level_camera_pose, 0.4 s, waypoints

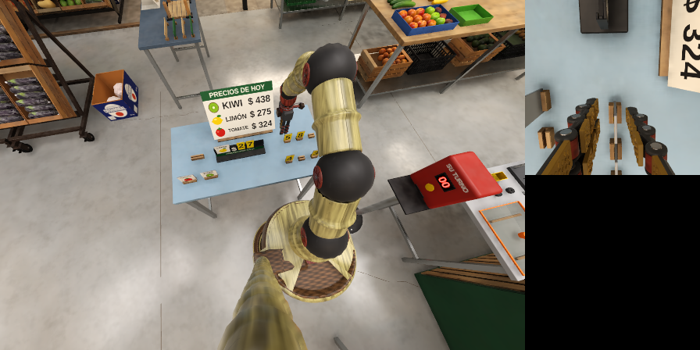R 120 854 640, 0 100 0, -24 0 97, 32. Camera 1012, 0 93 37, 100 0 0
R530714410500600500476500597032

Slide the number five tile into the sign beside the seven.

R541720413501600500476500597032
